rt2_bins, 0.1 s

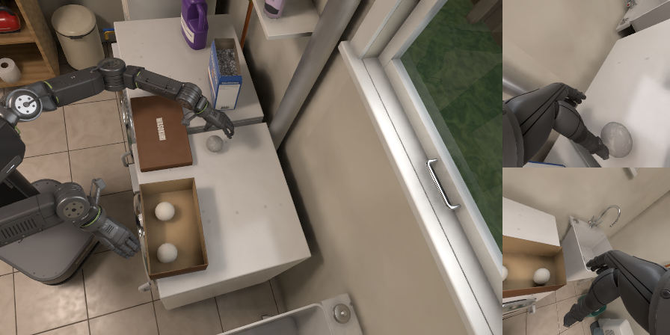R 568 37 328, 0 0 -100, 100 0 0, 81, tips 13 -10 103, 18 89 104, 3 90 105, -11 90 102, -24 88 86. L 579 556 139, 13 4 -99, -96 -26 -14, 81, tips 13 10 103, 18 -89 104, 3 -90 105, -11 -90 102, -24 -88 86. Camera 817 -84 1340, -5 44 -90, 86 47 19

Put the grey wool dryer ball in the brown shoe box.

0 128 128 128 128 128 128 0 128 128 128 128 128 128 128 128 128 128 128 128 128 128 128 127 127 115 128 128 128 0 128 128 128 128 128 128 128 128 128 128 128 128 128 128 128
